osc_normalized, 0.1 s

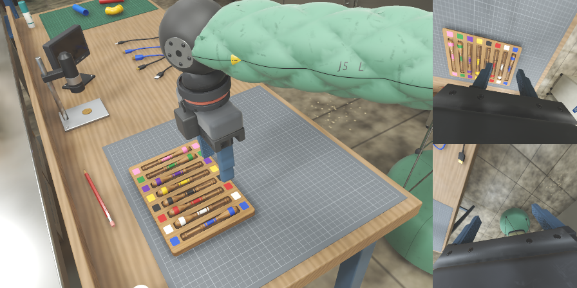R 724 13 224, 0 0 -100, 0 -100 0, 110. L 693 698 115, -2 -2 -100, -71 71 0, 52. Camera 549 1073 501, 26 -71 -66, -96 -27 -9

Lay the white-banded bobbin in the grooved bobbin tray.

[0.000, 0.001, 0.000, 0.000, 0.000, 0.000, -1.00, -0.012, -0.007, 0.093, 0.009, -0.011, 0.000, -0.68]
